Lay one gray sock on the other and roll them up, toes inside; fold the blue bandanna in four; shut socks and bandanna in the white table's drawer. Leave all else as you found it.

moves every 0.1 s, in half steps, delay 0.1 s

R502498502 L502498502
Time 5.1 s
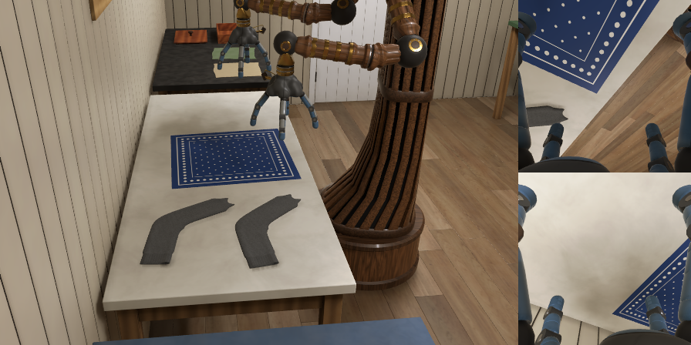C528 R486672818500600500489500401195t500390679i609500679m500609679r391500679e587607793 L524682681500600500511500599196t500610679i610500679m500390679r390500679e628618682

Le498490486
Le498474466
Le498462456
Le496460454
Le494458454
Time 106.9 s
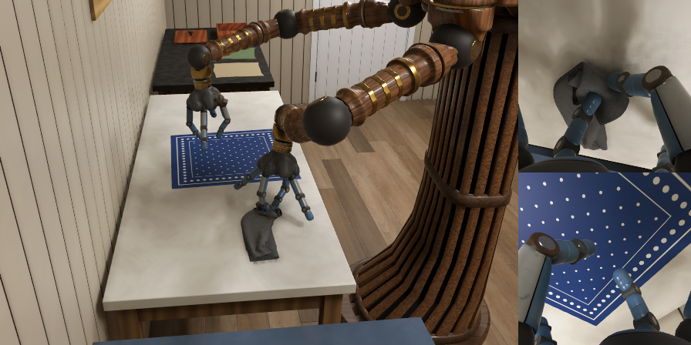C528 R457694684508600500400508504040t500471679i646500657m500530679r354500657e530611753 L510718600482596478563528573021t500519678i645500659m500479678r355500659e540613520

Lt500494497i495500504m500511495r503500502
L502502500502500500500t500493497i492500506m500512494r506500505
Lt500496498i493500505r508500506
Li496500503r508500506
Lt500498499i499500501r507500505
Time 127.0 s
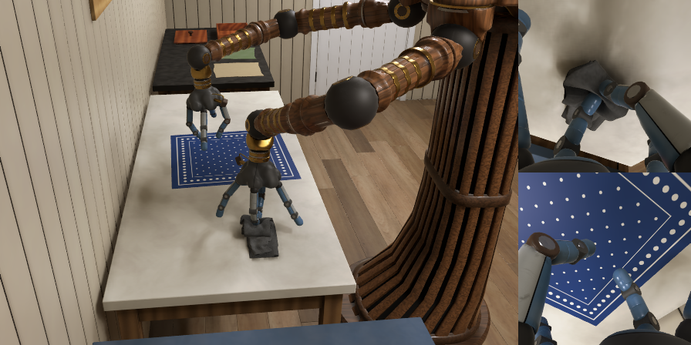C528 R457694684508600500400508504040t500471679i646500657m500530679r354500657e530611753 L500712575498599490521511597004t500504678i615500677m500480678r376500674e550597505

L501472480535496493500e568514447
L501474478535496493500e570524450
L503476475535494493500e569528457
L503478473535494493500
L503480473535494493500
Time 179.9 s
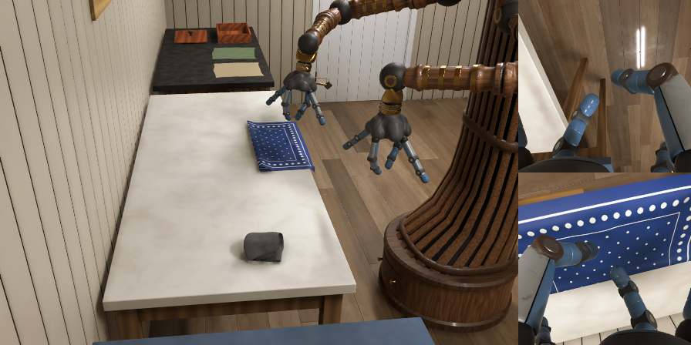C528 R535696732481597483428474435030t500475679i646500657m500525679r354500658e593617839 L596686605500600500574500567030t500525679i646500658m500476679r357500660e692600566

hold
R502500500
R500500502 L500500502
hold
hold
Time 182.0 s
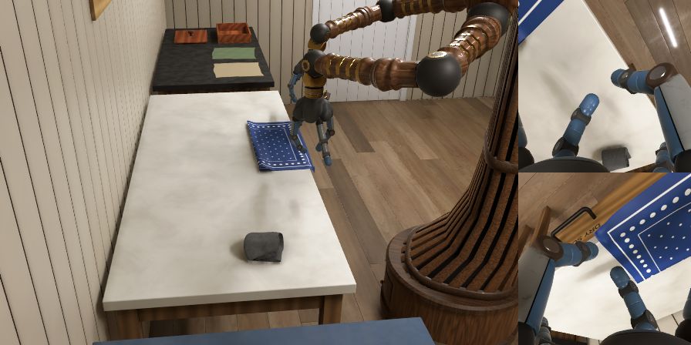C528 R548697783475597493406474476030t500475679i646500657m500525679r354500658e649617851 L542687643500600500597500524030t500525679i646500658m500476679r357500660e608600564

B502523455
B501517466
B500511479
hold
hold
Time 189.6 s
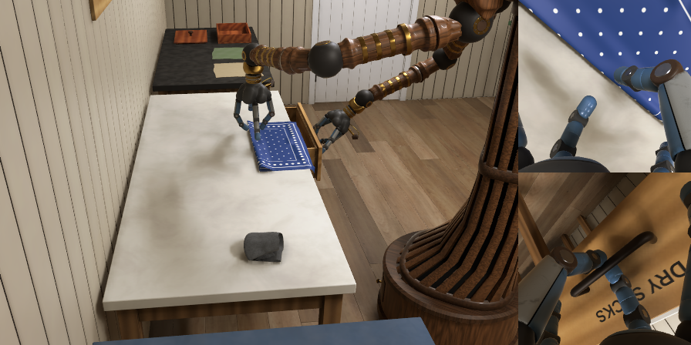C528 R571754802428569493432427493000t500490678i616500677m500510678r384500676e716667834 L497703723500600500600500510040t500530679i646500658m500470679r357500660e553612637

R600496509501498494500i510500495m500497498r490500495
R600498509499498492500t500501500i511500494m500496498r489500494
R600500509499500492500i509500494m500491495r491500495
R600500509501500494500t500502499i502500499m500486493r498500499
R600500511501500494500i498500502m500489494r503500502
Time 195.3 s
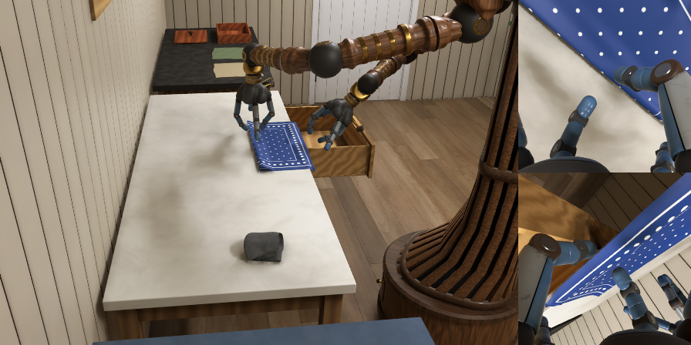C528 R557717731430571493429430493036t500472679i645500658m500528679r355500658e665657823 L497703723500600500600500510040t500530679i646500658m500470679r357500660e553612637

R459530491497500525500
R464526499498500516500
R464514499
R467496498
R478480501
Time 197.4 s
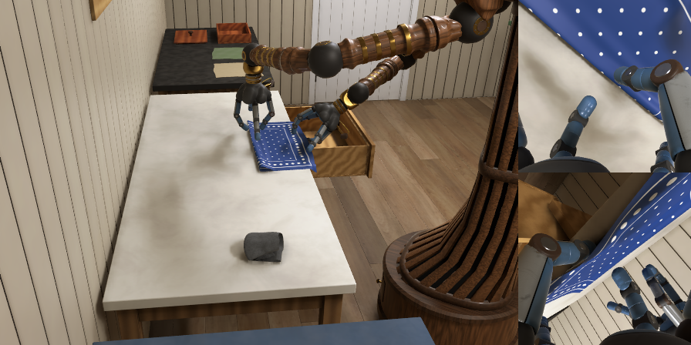C528 R542716729421560492440420495036t500472679i645500658m500528679r355500658e662661815 L497703723500600500600500510040t500530679i646500658m500470679r357500660e553612637

Rt500505500m500495500 L504538499e504520514
R502498502t500505500m500495500 L504546499e506522513
Rt500505500m500494500 L504540499e504522516
Rt500505500m500494500 L504530499
Rt500500499m500494500 L504520499
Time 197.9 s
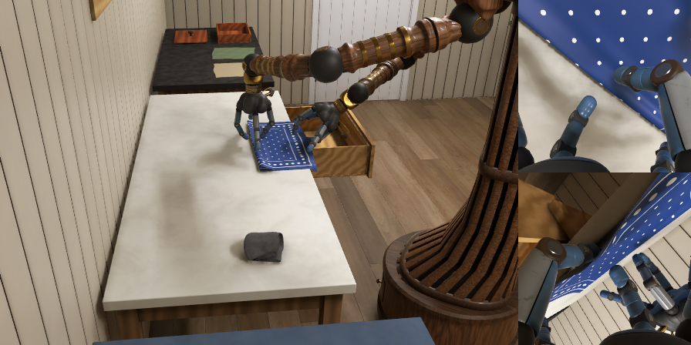C528 R542716729421560492440420495024t500478679i645500658m500522679r355500658e662661816 L497713723501600500600499510040t500530679i646500658m500470679r357500660e554616639

Rt500499499m500494499 L504516499
Rm500494499 L502516500
Rm500494499 L502518500
Rm500495500 L502516500
Rm500495500
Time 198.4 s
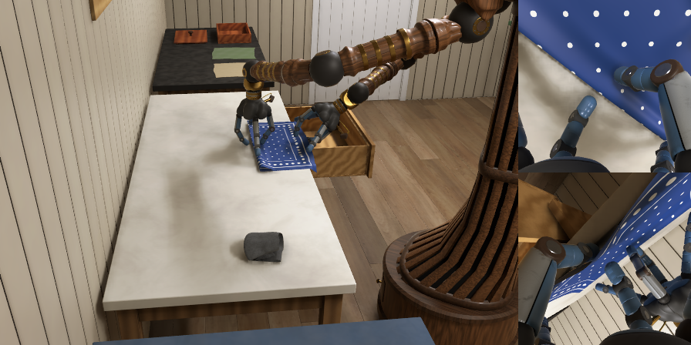C528 R542716729421560492440420495016t500477679i645500658m500513679r355500658e662661816 L497719722500600500600500510040t500530679i646500658m500470679r357500660e555620640

Rm500495500 L504502499
Rm500495500
Rm500494502
Rm500494501
Rt500502499m500494497
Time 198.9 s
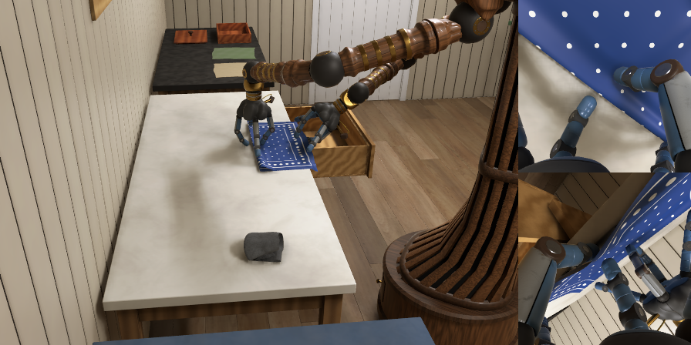C528 R542716729421560492440420495010t500478679i645500658m500507682r355500658e662661816 L497719722500600500600500510040t500529678i646500658m500470679r357500660e555620640

Rt500505498i496500503m500491493r504500503
Rt500503501i501500500m500499500r499500500
Rt500503501 Lt500501501
Rt500504501 Lt500497501m500504500r497500497
Rt500505500 Lt500496500m500505500
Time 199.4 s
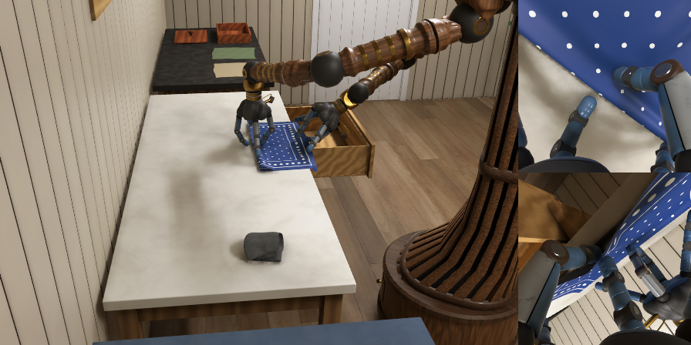C528 R542716729421560492440420495001t500482679i646500658m500503681r355500658e662661816 L497719722501600500600500510039t500529679i646500658m500470679r357500660e555620640

Rt500505500 L502502500500500502500t500495500m500505500
Rt500506499 Lt500495500m500505500
Rt500507499 Lt500496500m500505500
Rt500507499 Lt500496500m500505500
Rt500505497i499500501m500493497 Lt500496500m500505500
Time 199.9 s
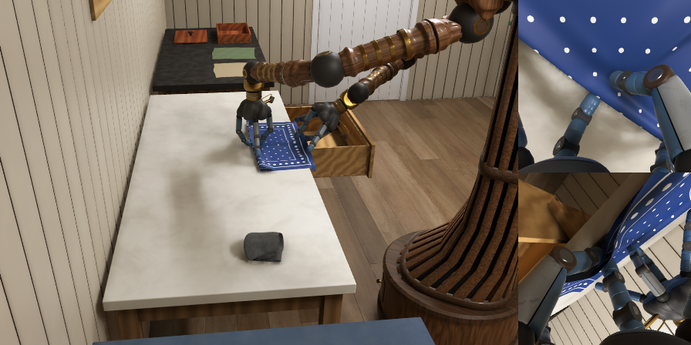C528 R542716729421560492440420495000t500487680i646500657m500506682r354500658e662661816 L497719722500600500600500510024t500521678i646500658m500478679r358500661e555620640

Rt500508495i495500504m500487493r505500504 Lt500496501m500505500
Rt500511493i492500506m500481490r508500506 Lt500496501m500505500
Rt500511494i492500506r508500506 Lt500500501m500505500
Ri492500506r508500506 Lt500501500m500506500
Ri492500506r508500506 Lm500506500
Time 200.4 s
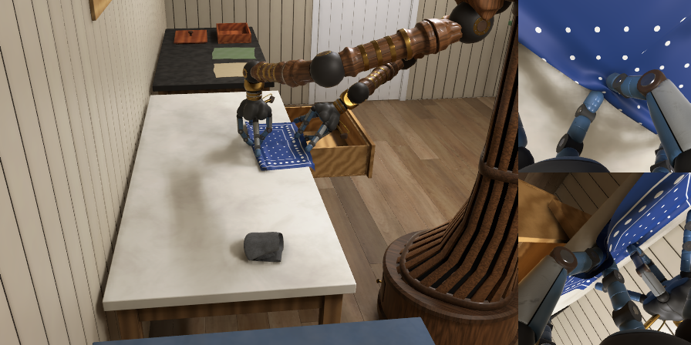C528 R542716729421560492440420495000t500487680i638500664m500505681r362500664e662661816 L497719723500600500600500510013t500517679i646500658m500485679r358500661e555620640

Ri492500505r508500505 Lm500506500
Ri492500505r508500505 Lt500501500m500506500
Ri492500505r508500505 Lm500507502
Ri492500505r508500505 Lm500507501
Ri491500504r508500504 Lt500496499m500504498
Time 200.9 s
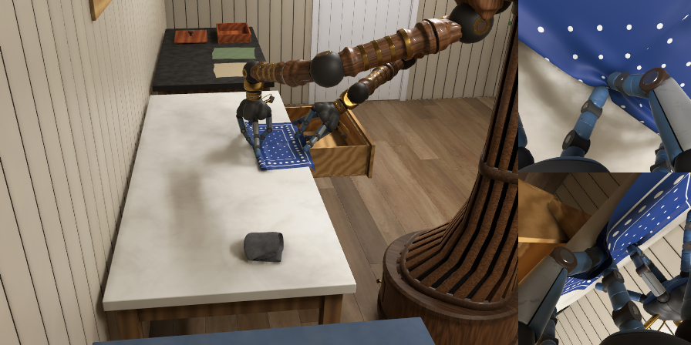C528 R542716729421560492440420495000t500487680i625500672m500505681r375500672e662661816 L497719722500600500600500510004t500519679i646500658m500495680r358500661e555620640

Ri492500504r509500504 Lt500493497i497500502m500506494r499500499
Ri494500503 Lt500490495i493500506m500510492r503500503
Li492500506r507500505
L504502501i492500506r508500506
Li492500506r508500506
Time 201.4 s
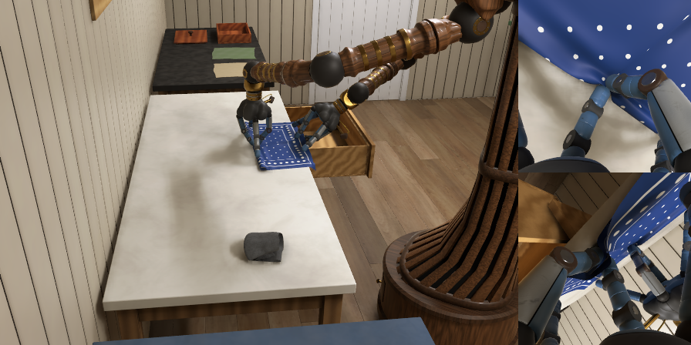C528 R542716729421560492440420495000t500487680i616500677m500505681r384500676e662661816 L497719722500600500600500510000t500516678i638500664m500496679r364500666e555620640

Li492500505r508500505
Li492500505r506500504
Li492500505
Li492500505r505500503
Li491500505r503500502
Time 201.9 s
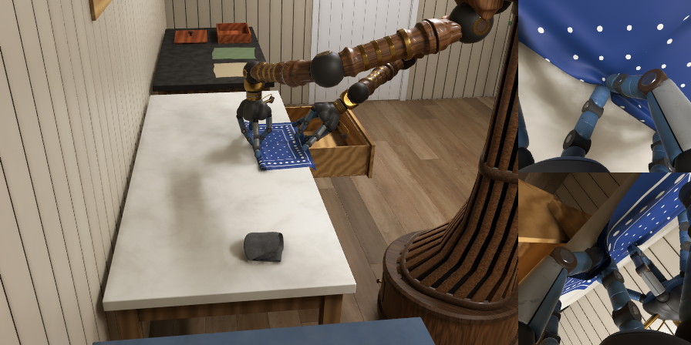C528 R542716729421560492440420495000t500487680i615500677m500505681r384500677e662661816 L497719722500600500600500510000t500516678i626500672m500496679r372500672e555620640

Li492500504
Li494500503r501500500
Li496500502r500500499
Lr501500500
Lr504500502
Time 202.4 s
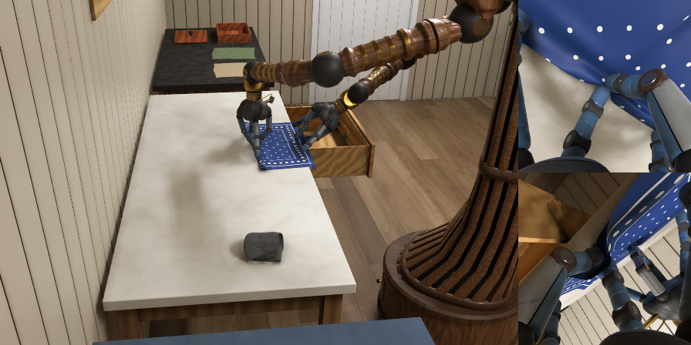C528 R542716729421560492440420495000t500487680i615500677m500505681r384500677e662661816 L497719722500600500600500510000t500516678i617500677m500496679r376500673e555620640

Lr506500503
hold
Lr504500501
Lr503500501
Lr502500501
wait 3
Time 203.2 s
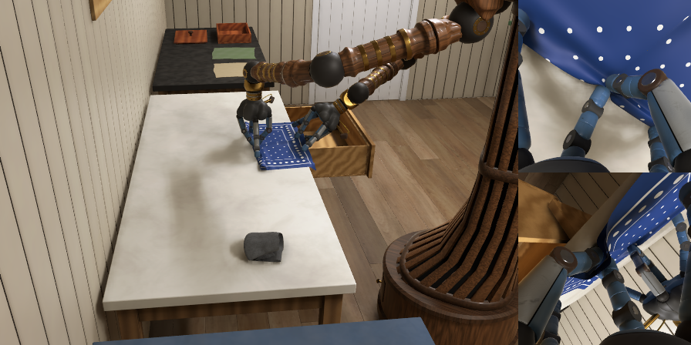C528 R542716729421560492440420495000t500487680i615500677m500505681r384500677e662661816 L497719722500600500600500510000t500516678i616500677m500496679r384500677e555620640

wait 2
R504484499502500498500 L502480502
R506468497501500494500 L501456504e493478505
R505462495501500490500 L501444504e491470505
R505466495501500490500 L501448504e493478507
R506480497 L500470502e497488506
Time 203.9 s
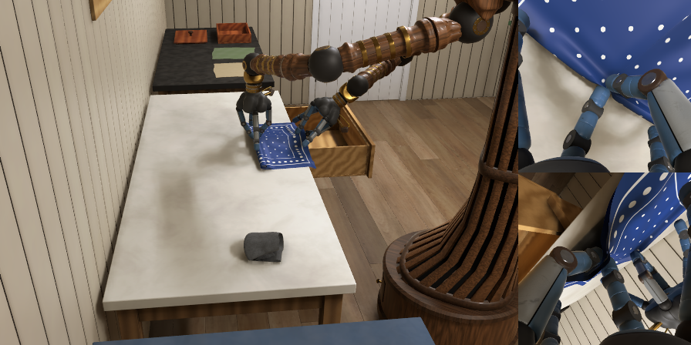C528 R542710728424564493436424494000t500487680i615500677m500505681r384500677e659657817 L497710723500600500600500510000t500516678i616500677m500496679r384500677e554616639

R502492502 L502488502
hold
hold
hold
hold
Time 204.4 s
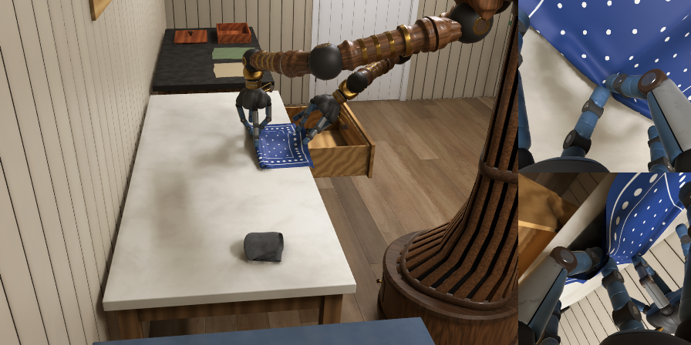C528 R543708728425566493435424494000t500487680i615500677m500505681r384500677e657655817 L496708723500600500600500510000t500516678i616500677m500496679r384500677e553614638

hold
L504496501
hold
hold
hold
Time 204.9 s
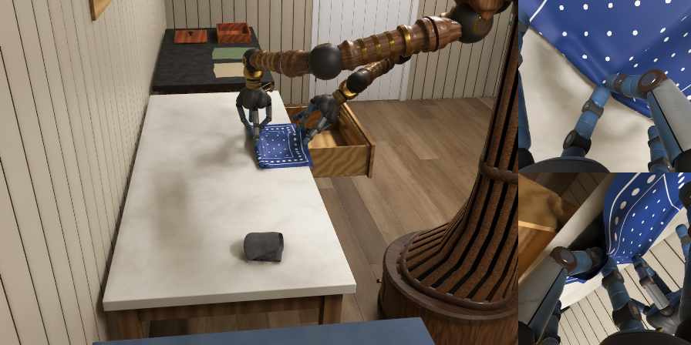C528 R543708728425566493435424494000t500487680i615500677m500505681r384500677e657655817 L497708724500600500600500510000t500516678i616500677m500496679r384500677e553614638

hold
hold
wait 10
R500466500499500494500 L504466499
R498432502501500490500e461450511 L506434501
R503418506502498486500e456434518 L508418501
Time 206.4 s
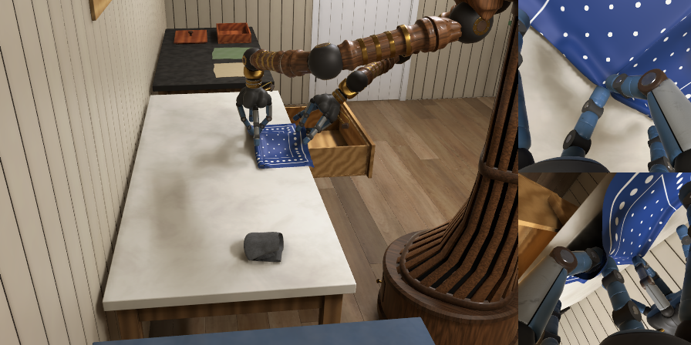C528 R542706728426567493434426494000t500487680i615500677m500505681r384500677e656654817 L497705724500600500600500510000t500516678i616500677m500496679r384500677e553613637

R506416511502496484500e462432519 L510416503500498500500
R507412519502494484500e469430522 L513414504500496500500
R507410523502494484500e473428524 L515412504500496498500
R507410525502494484500e475428522 L515412506500496498500
R507410525504494483500e476428517 L515412506
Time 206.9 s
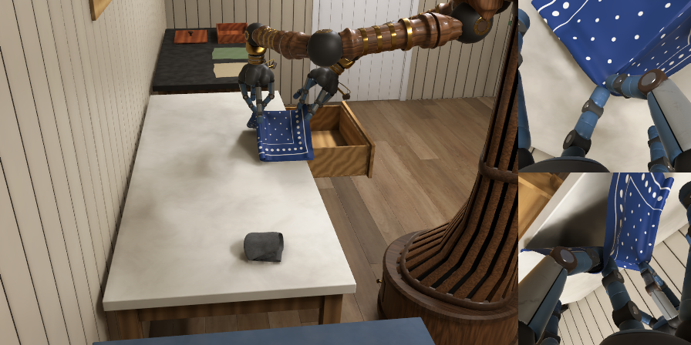C528 R544683732436577491424436490000t500487680i615500677m500505681r384500677e647635824 L499682724500600500599500512000t500516678i616500677m500496679r384500677e552601633

R509410523504494483500e478430515 L515412504500496500500
R509414521502494484500e481436513 L515418504
R508448513501496490500e489462506 L510448503500498498500
R504482503
hold
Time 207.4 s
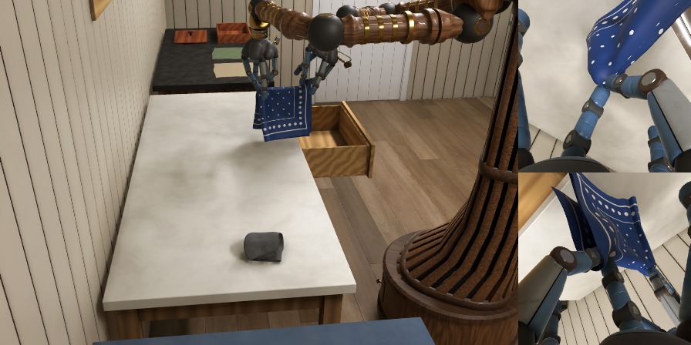C528 R546662737447584490417446485000t500487680i615500677m500505681r384500677e642618828 L502661725500600501599500515000t500516678i616500677m500496679r384500677e551590632

hold
R502498502
hold
R504498503
hold
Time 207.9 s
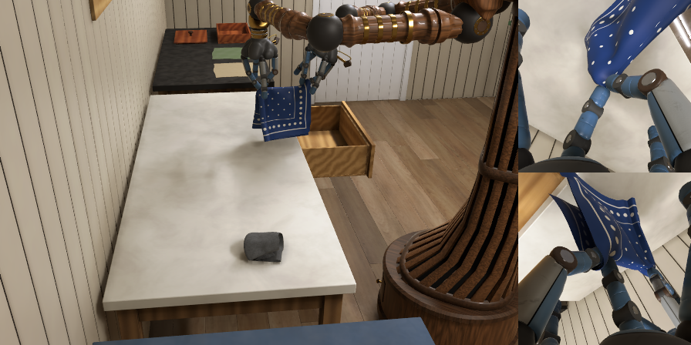C528 R545662737448585490417447484000t500487680i615500677m500505681r384500677e642618828 L502661725500600500599500515000t500516678i616500677m500496679r384500677e551590632

hold
hold
hold
hold
hold
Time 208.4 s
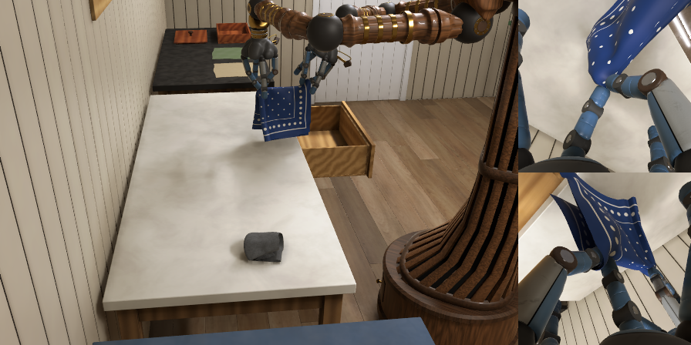C528 R545662737448585490417447485000t500487680i615500677m500505681r384500677e642618828 L502661725500600500599500515000t500516678i616500677m500496679r384500677e551590632

hold
hold
hold
hold
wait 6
R526492541501492496500 L537492521498496500500
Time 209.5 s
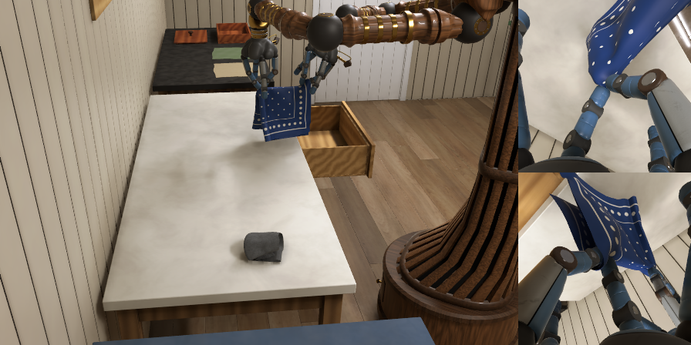C528 R545662737448585490417447485000t500487680i615500677m500505681r384500677e642618828 L502661725500600500599500515000t500516678i616500677m500496679r384500677e551590632

R549488582501484494500e563492564 L570488539498490500500e496494519
R560486599501482494500e578488574 L583486550500490502500e496494519
R559486597501482492500e575488563 L585484549500490502500e497498523
R554488592503482492500e574488557 L583486546500490500500e496500529
R551488592503482492500e576486553 L580490544500490498500e495500535
